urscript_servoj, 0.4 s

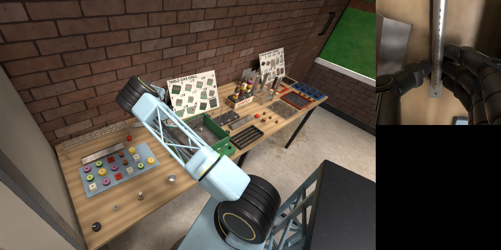R joints 4 73 -48 78 60 55 132, 738 -403 23, 0 0 -100, -95 31 0, 17, tips 0 -23 176, 30 17 178, 0 17 178, -30 19 178. Torso joints 592. Base. Camera 106 316 947, 37 -63 -68, -82 -57 9
servoj([0.0627, 1.2791, -0.8305, 1.3674, 1.0414, 0.9567, 2.3098])
rq_move(227)
set_thumb([0.000, -0.023, 0.176])
set_index([0.030, 0.017, 0.178])
set_middle([0.000, 0.017, 0.178])
set_ring([-0.030, 0.019, 0.178])
set_torso([0.592])
set_base([0.000, 0.000, 0.0000])

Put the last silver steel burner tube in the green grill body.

servoj([0.0629, 1.2814, -0.8313, 1.3646, 1.0389, 0.9599, 2.3126])
rq_move(228)
set_thumb([0.000, -0.024, 0.176])
set_index([0.030, 0.016, 0.178])
set_middle([0.000, 0.016, 0.178])
set_ring([-0.030, 0.012, 0.179])
set_base([0.000, 0.000, 0.0001])
